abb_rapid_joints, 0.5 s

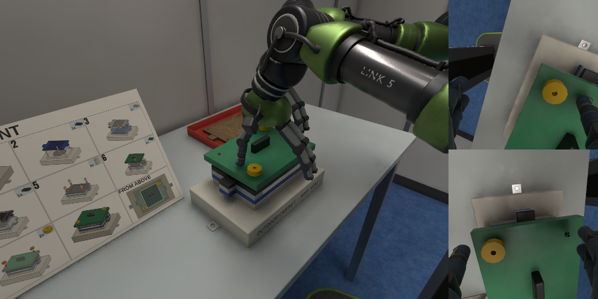R joints -25 -12 115 -21 -81 -136, 382 -105 170, -16 6 -99, -92 34 17, 126, tips 0 -74 146, 12 73 147, -12 73 147. L joints -31 -18 120 -13 -75 -154, 337 80 171, -17 2 -98, 98 -9 -17, 126, tips 0 74 146, 12 -73 147, -12 -73 147. Torso joints 845. Base. Camera 223 491 467, 40 -75 -53, -89 -45 -4
T_ROB_R: MoveAbsJ [-25.1,-12.0,115.0,-21.2,-81.5,-135.6], vmax, fine, tool0;
T_ROB_R: g_MoveTo 126.1;
T_ROB_R: Set_thumb [0.0,-74.3,145.7];
T_ROB_R: Set_index [11.5,72.6,146.8];
T_ROB_R: Set_middle [-11.5,72.6,146.6];
T_ROB_L: MoveAbsJ [-31.4,-17.7,119.8,-13.1,-75.1,-153.7], vmax, fine, tool0;
T_ROB_L: g_MoveTo 126.1;
T_ROB_L: Set_thumb [0.0,74.0,145.8];
T_ROB_L: Set_index [11.5,-72.7,146.6];
T_ROB_L: Set_middle [-11.5,-73.1,146.6];
Set_torso [845.0];
Set_base [0.0,0.0,0.0];

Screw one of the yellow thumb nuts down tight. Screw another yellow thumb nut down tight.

T_ROB_R: MoveAbsJ [-22.5,-11.4,116.2,-17.3,-76.9,-146.0], vmax, fine, tool0;
T_ROB_R: g_MoveTo 85.6;
T_ROB_R: Set_thumb [0.0,-51.8,145.9];
T_ROB_R: Set_index [11.5,49.9,147.0];
T_ROB_R: Set_middle [-11.5,48.3,146.7];
T_ROB_L: MoveAbsJ [-34.1,-14.3,119.2,-25.7,-83.8,-133.5], vmax, fine, tool0;
T_ROB_L: g_MoveTo 85.8;
T_ROB_L: Set_thumb [0.0,51.6,145.9];
T_ROB_L: Set_index [11.5,-48.5,146.8];
T_ROB_L: Set_middle [-11.5,-50.0,146.8];
Set_base [-0.1,-0.2,0.0];
